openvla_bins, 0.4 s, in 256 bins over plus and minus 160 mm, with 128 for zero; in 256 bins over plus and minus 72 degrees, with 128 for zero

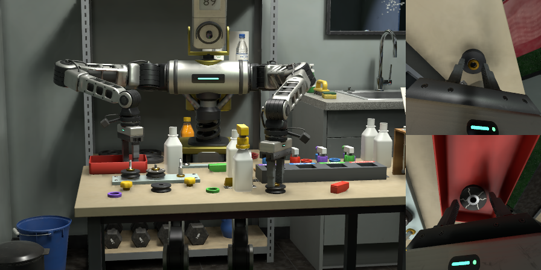R -243 87 2197, 0 99 15, -50 -13 86, 69. L 211 133 1895, 0 99 16, -57 13 -81, 40. Base. Camera 464, 0 -99 -16

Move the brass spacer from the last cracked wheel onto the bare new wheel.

129 81 120 128 128 128 102 128 128 128 128 128 128 92 128 128 128
